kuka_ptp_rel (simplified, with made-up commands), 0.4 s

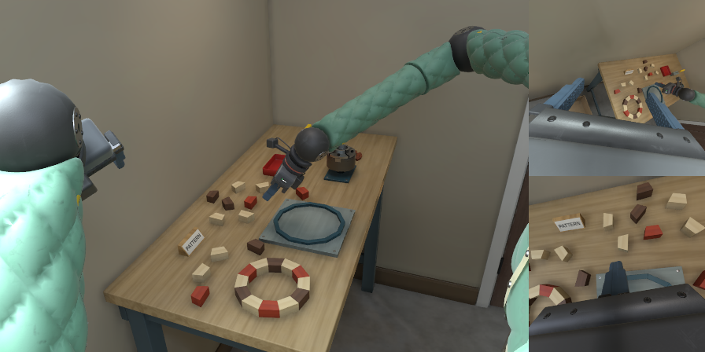R joints 80 63 -106 115 -140 46 61, 764 -317 930, 58 14 -80, 24 -97 0, 0. L joints 38 43 -11 127 -113 90 32, 710 255 1272, 57 -49 -66, -39 -87 31, 110. Torso joints 789. Base. Camera 227 547 1539, 47 -75 -47, -86 -51 -5

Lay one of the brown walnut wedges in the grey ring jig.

R: PTP_REL {A1 -0.46, A2 -3.69, A3 1.86, A4 1.76, A5 0.00, A6 9.78, A7 8.75}
R: GRIP(45.9)
L: PTP_REL {A1 -0.02, A2 -0.02, A3 -0.03, A4 -0.07, A5 -0.03, A6 -0.03, A7 -0.05}
SET_base({forward 0.1, left 0.0, turn_left 0.05})
